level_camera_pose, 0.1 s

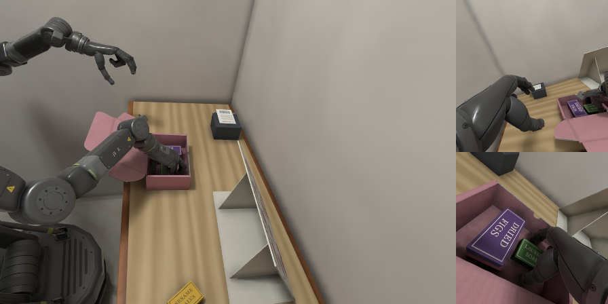R -97 684 636, 0 100 0, 99 0 17, 78, tips 15 0 125, 24 94 125, 7 93 126, -10 41 64, -22 40 58. L -298 436 831, 55 81 -18, -81 47 -35, 67, tips 15 -6 124, 24 -87 125, 6 -88 126, -10 -40 66, -22 -39 59. Base. Camera 716, 12 65 75, 98 -19 0
R476671409500600500599500517078t500500500i500500500m500500500r500500500l500500500 L426609458555581482419547465067t500500500i500500500m500500500r500500500l500500500 B500500500

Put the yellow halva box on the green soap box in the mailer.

R476662409500600500599500517079t500501500r500500501l500500501 Ll500500499
